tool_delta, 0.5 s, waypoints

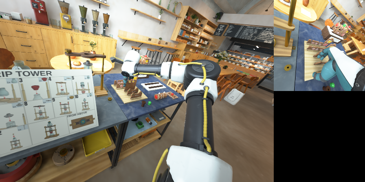R -10 326 622, 1 100 0, -2 0 100, 54, tips 15 12 124, 24 81 126, 7 81 125, -10 40 66, -21 39 60. Base. Head -57 23. Camera 1239, 12 51 85, 97 -23 0

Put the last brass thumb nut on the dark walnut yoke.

R588468599500501458501t500500500i500500500r500500500l500500500 B500500500 E500500
